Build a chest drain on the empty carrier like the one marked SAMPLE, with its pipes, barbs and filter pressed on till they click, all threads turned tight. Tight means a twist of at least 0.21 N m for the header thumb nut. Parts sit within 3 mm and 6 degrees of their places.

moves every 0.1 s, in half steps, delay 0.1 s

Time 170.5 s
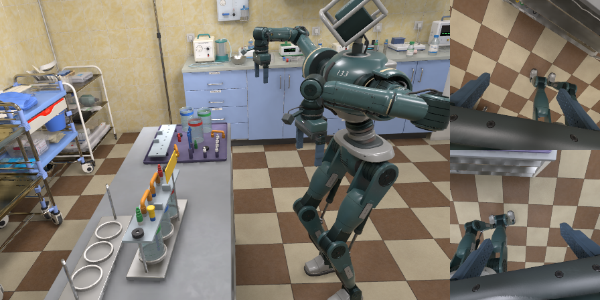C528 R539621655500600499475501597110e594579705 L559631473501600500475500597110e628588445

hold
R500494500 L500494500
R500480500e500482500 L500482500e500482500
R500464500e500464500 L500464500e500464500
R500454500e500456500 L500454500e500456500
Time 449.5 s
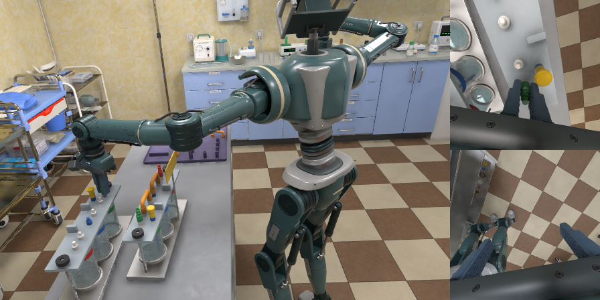C528 R605606638499600500578501563110e673568610 L400648460501600499413501550015e471590438

Le498480504
Le498480504
Le498480504
L500500502e498480504
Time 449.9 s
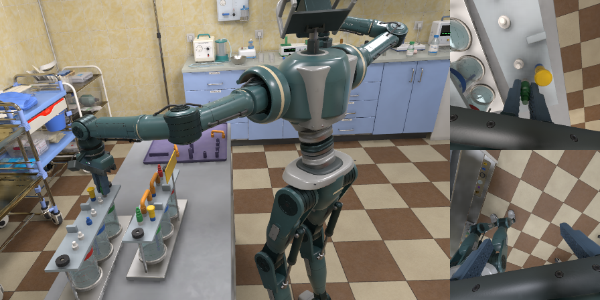C528 R605606638499600500578501563110e673568610 L400648460501600499413501550015e471584438

Le498480504
Le498482504
Le498476506
hold
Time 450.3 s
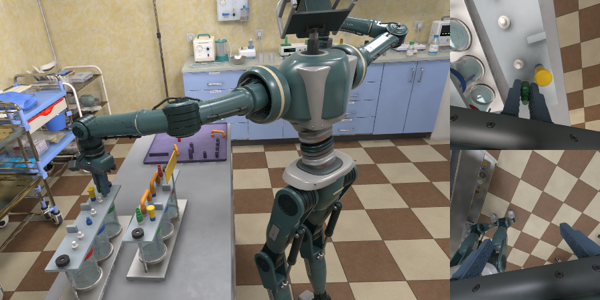C528 R605606638499600500578501563110e673568610 L400648460500600499413501550015e470581439

Le500484504
hold
hold
L500500500500500500500
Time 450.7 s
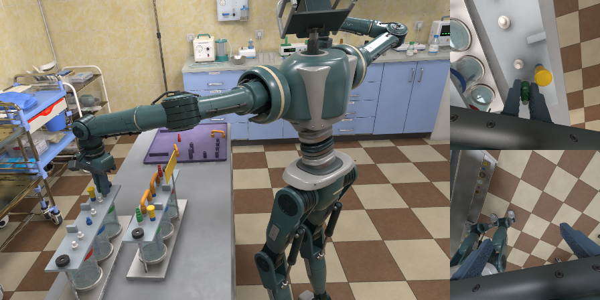C528 R605606638499600500578501563110e673568610 L400648460500600499413501550015e470577440

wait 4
L500500500500500500513
hold
hold
L500500498
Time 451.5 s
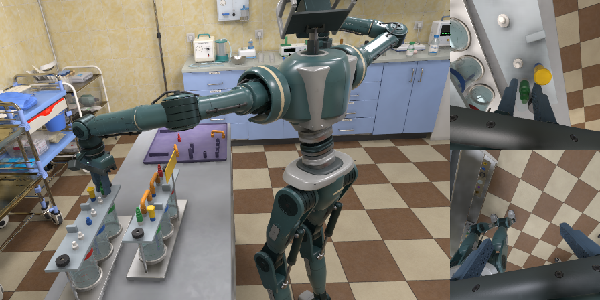C528 R605606638499600500578501563110e673568610 L400648461500600499413500550028e470577440

L500494498
L502484500
L502462502502498498500
L502434506
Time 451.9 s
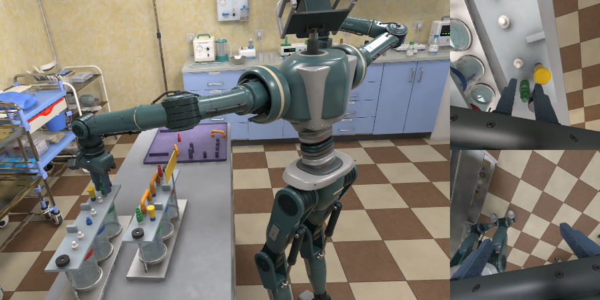C528 R605606638499600500578501563110e673568610 L400646460500600499413501550028e470577440

L508430524500498500500
L518456562500494500500
L523486592500488500500
L525504602500486500500
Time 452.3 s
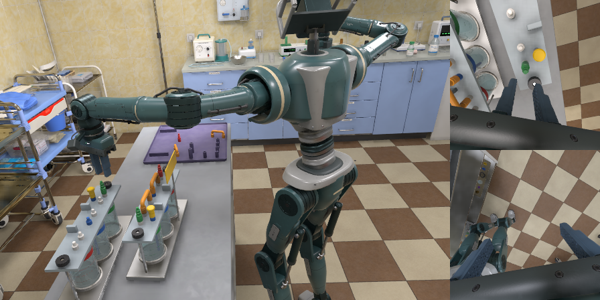C528 R606606638499600500578501563110e673568610 L402634467501600500412500547028e471575439

L527514604500486498500
L527518602500484498500
L525520600500482500500
L525522600500482500500
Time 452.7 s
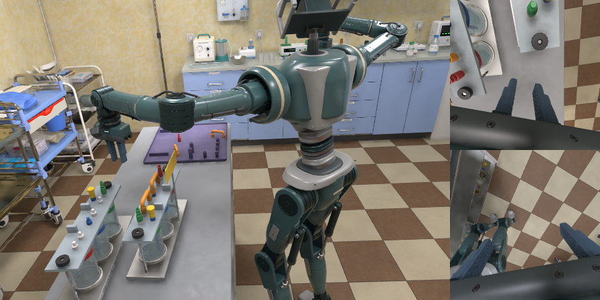C528 R605606638499600500578501563110e673568610 L408636492501600499407501535028e464581445

L525524600500480500500
L525524600500480500500
L525524598500480500500
L527526598500478500500
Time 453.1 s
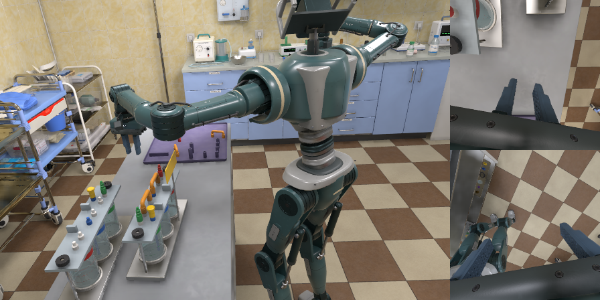C528 R605606638499600500578501563110e673568610 L414642514500600499402501521028e456593456

L527526600502478500500
L525526598500480500500e472540570
L525528598500480500500e476538574
L525528598500478500500
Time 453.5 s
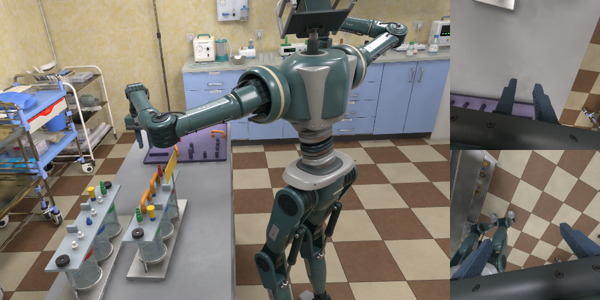C528 R605606638499600500578501563110e673568610 L419648536500600499400500505028e450602471

L525530598500480500500
L525530598500480502500
L525530598500482502500
L525532596500484500500
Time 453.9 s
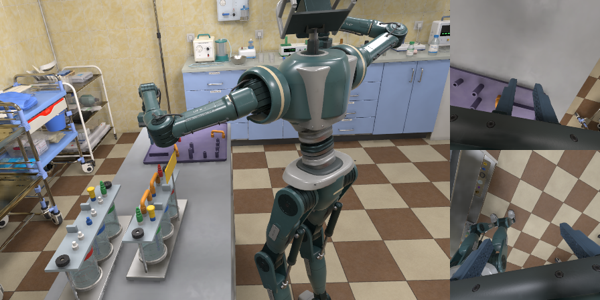C528 R605606638499600500578501563110e673568610 L424654555500600499400500491028e448609485

L525534596500484500500
L523536594500484502500
L523540592500486502500
L523546590502490500500
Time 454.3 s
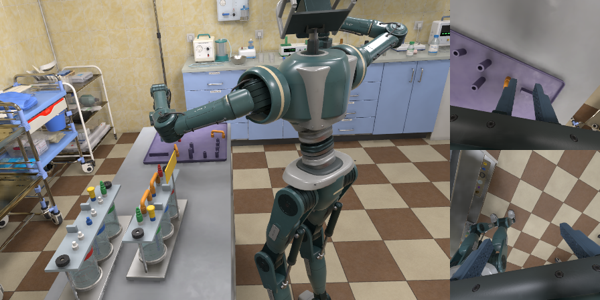C528 R605606638499600500578501563110e673568610 L429661576500600499402500479028e450614505

L520548576502492500500
L512546552500494502500
L506534528
L502516510
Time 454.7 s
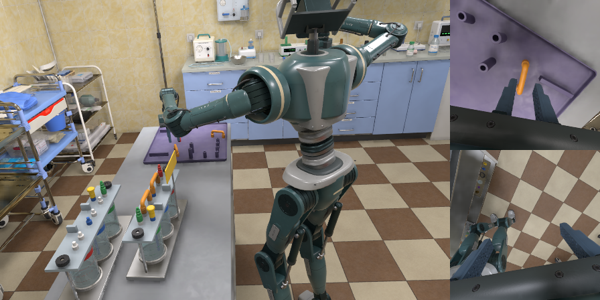C528 R605606638499600500578501563110e673568610 L434672592500600499404500472028e455618521

L500504502502500500500
hold
hold
L500518500
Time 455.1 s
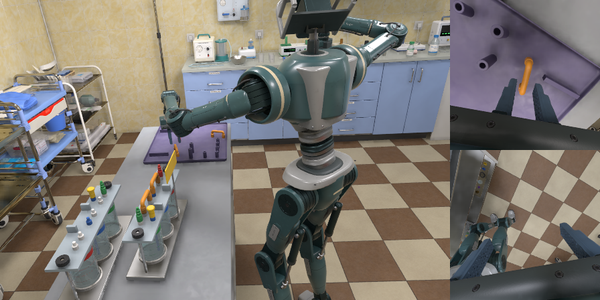C528 R605606638499600500578501563110e673568610 L434674594500600499404500472028e456618523

L498536500
L498542500
L500536500
L500520500
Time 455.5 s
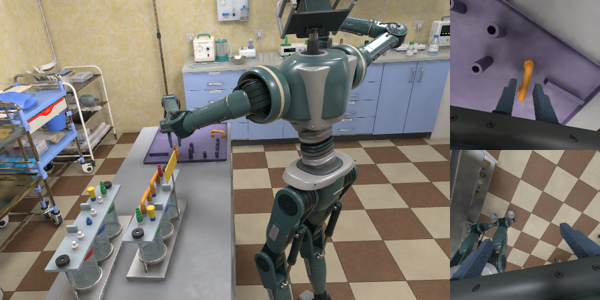C528 R605606638499600500578501563110e673568610 L433681594500600499404500472028e457621523

L500506500
hold
hold
L500500500500500500472
hold
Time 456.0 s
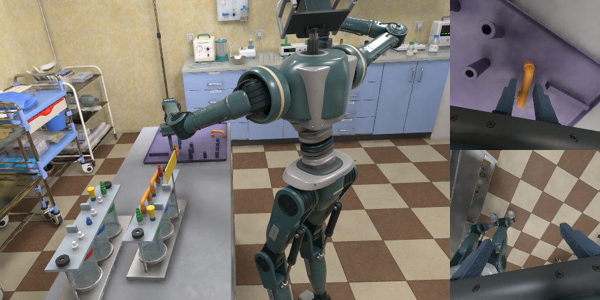C528 R605606638499600500578501563110e673568610 L434682594500600499404500472028e457621523

hold
hold
hold
hold
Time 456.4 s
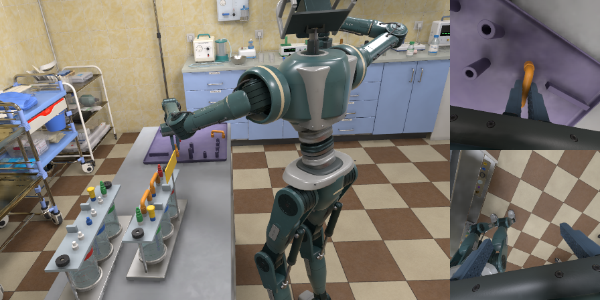C528 R605606638499600500578501563110e673568610 L434683594500600499404500472010e457621523

L500494500
L500486500
L498464492
L496436476
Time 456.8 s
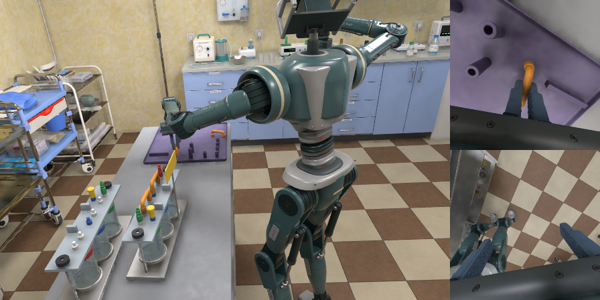C528 R605606638499600500578501563110e673568610 L434680593500600499404500472010e457621523

L492422454
L488426432500502498500
L483436416
L481446408498504498500
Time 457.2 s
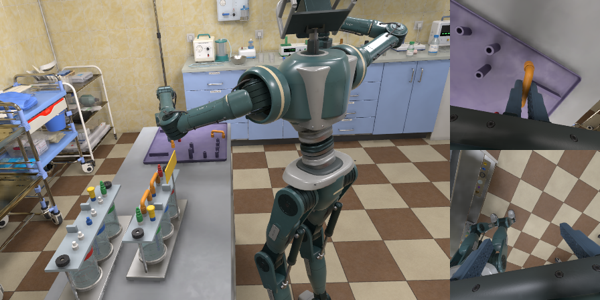C528 R605606638499600500578501563110e673568610 L431662580500600500404500473010e450615508

L481452404
L481456402500504500500
L481460400500504500500
L481464398500506498500
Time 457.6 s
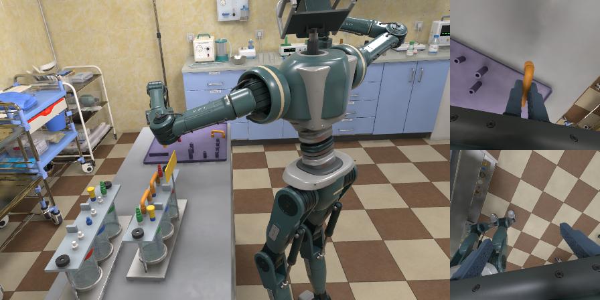C528 R605606638499600499578501563110e673568610 L427653561499600500403499475010e448611493

L479466398500506498500
L479466398498504500500
L479468398498504500500
L479470398500506498500
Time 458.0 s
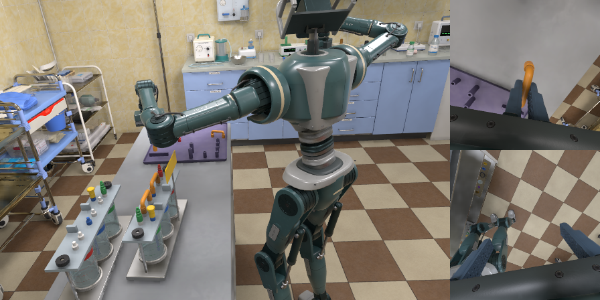C528 R605606638499600500578501563110e673568610 L422645536500600499402499480010e451600468

L479472398500506498500
L479474398500506500500
L481474396500506500500
L481474396500506500500
